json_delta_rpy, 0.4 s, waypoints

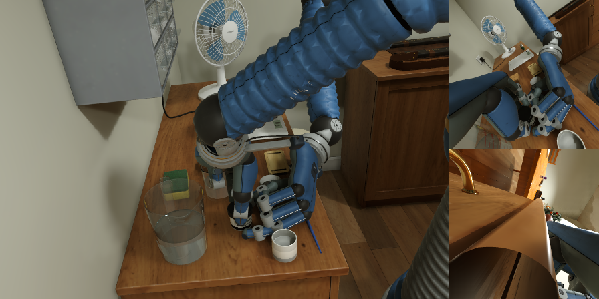R 744 120 14, 94 18 -28, -19 98 0, 38, tips 26 31 198, 26 120 200, 11 70 117, -19 65 105. L 753 121 57, 0 0 -100, -3 100 0, 47, tips 20 -38 197, 42 -109 199, 11 -113 200, -18 -69 90. Camera 759 775 578, 2 -87 -50, -99 3 -10

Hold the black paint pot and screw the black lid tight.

{"right": {"position": {"x": 4.2, "y": -0.5, "z": -0.9}, "rotation": {"roll": 0.0, "pitch": 0.0, "yaw": -0.1}, "grip": 0.15, "thumb": {"thumb_x": 1.0, "thumb_y": 11.3, "thumb_z": -1.0}, "index": {"index_x": 0.9, "index_y": -10.9, "index_z": -1.0}, "middle": {"middle_x": 0.2, "middle_y": -1.8, "middle_z": -3.2}, "ring": {"ring_x": 0.0, "ring_y": -0.4, "ring_z": -2.9}}, "left": {"position": {"x": 2.3, "y": -0.2, "z": 1.2}, "rotation": {"roll": 0.1, "pitch": 0.1, "yaw": -0.1}, "thumb": {"thumb_x": -0.1, "thumb_y": 1.3, "thumb_z": 0.1}, "index": {"index_x": 0.0, "index_y": -1.3, "index_z": 0.0}, "middle": {"middle_x": 0.0, "middle_y": -1.9, "middle_z": 0.0}, "ring": {"ring_x": 0.2, "ring_y": 0.7, "ring_z": 0.6}}}
